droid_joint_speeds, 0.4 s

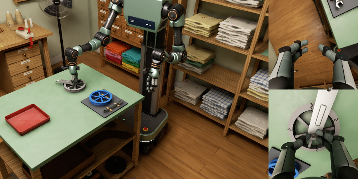R joints 28 7 67 6 -95 143, 564 -293 53, 0 0 -100, -83 -56 1, 13, tips 0 -16 145, 12 14 147, -12 14 146. L joints -8 12 125 10 -95 60, 441 272 137, 37 0 -93, -56 -80 -23, 27, tips 0 23 145, 12 -22 147, -12 -22 147. Torso joints 786. Base. Camera 1717 908 1087, -71 -42 -56, -53 85 4

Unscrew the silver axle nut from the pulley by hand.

[-0.01, 0.00, 0.01, 0.00, 0.00, 0.01, 0.92, 0.000, 0.005, 0.000, 0.000, -0.007, 0.000, 0.000, -0.004, 0.000, 0.00, 0.00, 0.00, 0.00, 0.00, 0.00, 0.78, 0.000, 0.000, 0.000, 0.000, 0.000, 0.000, 0.000, 0.000, 0.000, 0.000, 0.000, 0.000, 0.000]
